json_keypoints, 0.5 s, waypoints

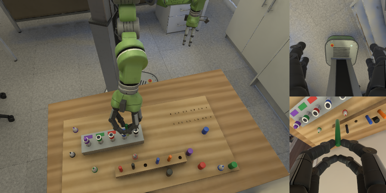R 233 -706 251, 1 -44 -90, 100 1 0, 7, tips 18 -11 146, 18 12 146, -18 6 143, -18 -6 143. L 384 59 79, 0 0 -100, 0 -100 0, 126, tips 18 74 147, 18 -74 147, -18 -74 147, -18 74 147. Base. Camera 354 -933 831, -13 53 -84, 96 26 2
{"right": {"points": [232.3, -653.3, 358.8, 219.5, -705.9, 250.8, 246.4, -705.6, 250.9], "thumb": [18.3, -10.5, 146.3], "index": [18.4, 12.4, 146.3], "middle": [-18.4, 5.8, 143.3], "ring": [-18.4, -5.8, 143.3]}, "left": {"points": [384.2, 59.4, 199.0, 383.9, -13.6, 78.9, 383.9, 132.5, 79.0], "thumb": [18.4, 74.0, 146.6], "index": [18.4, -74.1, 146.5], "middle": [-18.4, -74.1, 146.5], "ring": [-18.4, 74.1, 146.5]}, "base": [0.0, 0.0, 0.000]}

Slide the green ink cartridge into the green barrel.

{"right": {"points": [134.6, -654.6, 324.3, 124.4, -706.4, 216.1, 144.4, -706.3, 216.1], "thumb": [18.4, 1.1, 141.2], "index": [18.4, -4.6, 139.2], "middle": [-18.4, -2.2, 139.1], "ring": [-18.4, 2.1, 139.2]}, "left": {"points": [383.8, 59.4, 199.1, 383.7, -13.6, 79.1, 383.8, 132.5, 79.1]}}
